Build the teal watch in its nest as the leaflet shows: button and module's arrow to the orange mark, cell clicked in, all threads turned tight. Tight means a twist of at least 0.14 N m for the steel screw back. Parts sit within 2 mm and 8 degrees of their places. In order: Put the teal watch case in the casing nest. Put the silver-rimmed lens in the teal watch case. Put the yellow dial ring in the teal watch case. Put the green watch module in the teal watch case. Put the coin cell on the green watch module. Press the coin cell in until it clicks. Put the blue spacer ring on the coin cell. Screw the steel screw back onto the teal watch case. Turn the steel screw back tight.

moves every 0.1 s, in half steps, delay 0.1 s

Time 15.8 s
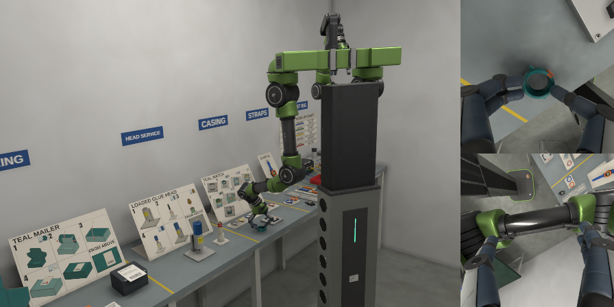C513 R651506720500600500476500597126t500425646i512574647m488574647e638532762 L533712693502600500600498494036t500527629i512474630m488474630e570620638

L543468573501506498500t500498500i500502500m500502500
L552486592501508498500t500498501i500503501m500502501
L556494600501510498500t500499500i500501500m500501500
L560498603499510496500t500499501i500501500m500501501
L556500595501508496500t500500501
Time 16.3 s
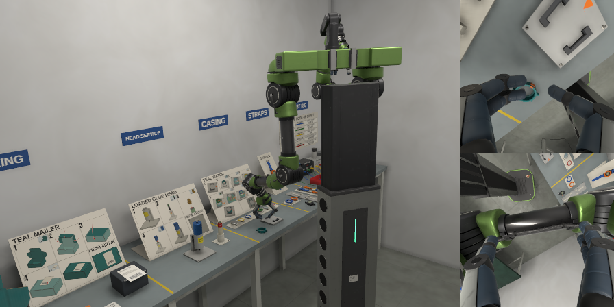C513 R651506720500600500476500597126t500425646i512574647m488574647e638532762 L542705708502600500599498490030t500524629i512477631m488477630e566620640

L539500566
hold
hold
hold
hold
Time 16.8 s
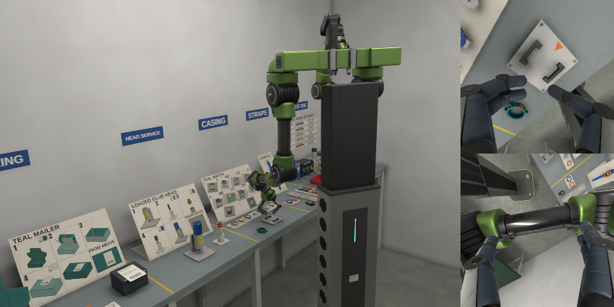C513 R651506720500600500476500597126t500425646i512574647m488574647e638532762 L549705721503600500599497486030t500524630i512477630m488478631e561620648

hold
L491500481t500502500i500498500m500497500
L478498460500498500500t500509500i500491500m500491500
L462498429499496502500
L450498408499494502500i500494500
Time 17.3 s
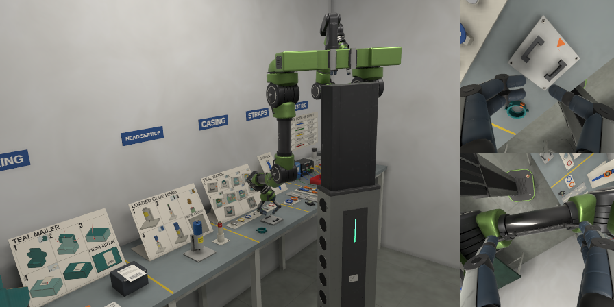C513 R651506720500600500476500597126t500425646i512574647m488574647e638532762 L548705718504600500599496486036t500527630i512474630m488474631e562620646

L443500394499494502500
L443502394499494502500
L453514411499494502500
L465526434
L478538460
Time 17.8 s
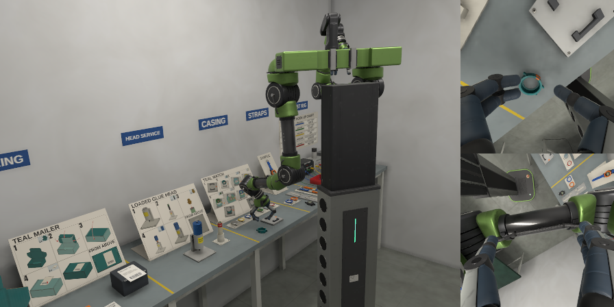C513 R651506719500600500476500597126t500425646i512574647m488574647e638532762 L537706698503600501600497491047t500533630i512469630m488469631e569620638

L489542480
L496530493
L501516498499500502500
hold
hold
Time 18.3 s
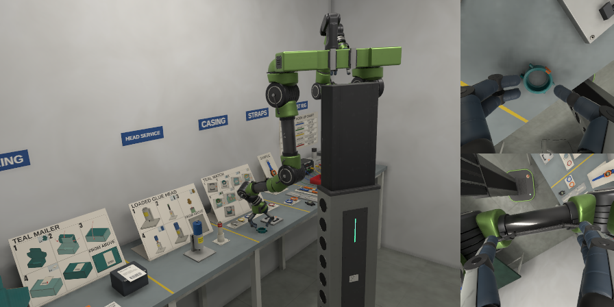C513 R651506720500600500476500597126t500425646i512574647m488574647e638532762 L534713694503600500600497492047t500533630i512469630m488469631e569620639

hold
hold
hold
L501508498
L501516496
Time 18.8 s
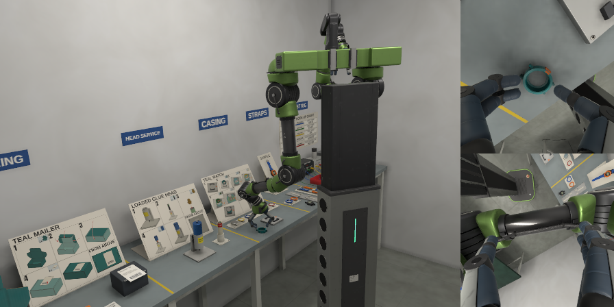C513 R651506720500600500476500597126t500425646i512574647m488574647e638532762 L534713694502600500600498492047t500533630i512469630m488469631e569620639

L501522496
L501520498
hold
hold
hold
